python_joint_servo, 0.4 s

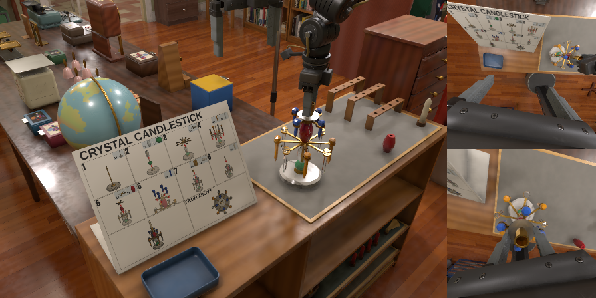R joints 103 -6 -113 75 -70 19 157, 546 10 247, 0 -1 -100, 26 -97 1, 48. L joints 138 23 -134 85 -74 45 121, 560 287 491, 0 0 -100, -34 -94 0, 110. Torso joints 838. Camera 132 850 728, 54 -63 -56, -76 -65 -1
right.servo_j([1.799, -0.104, -1.968, 1.315, -1.224, 0.324, 2.736])
right.gripper.move(0.048)
left.servo_j([2.414, 0.397, -2.331, 1.482, -1.298, 0.787, 2.115])
left.gripper.move(0.110)
torso.move(0.838)

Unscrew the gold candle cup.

right.servo_j([1.793, -0.100, -1.966, 1.313, -1.220, 0.324, 2.732])
right.gripper.move(0.022)
left.servo_j([2.413, 0.396, -2.331, 1.480, -1.298, 0.787, 2.114])
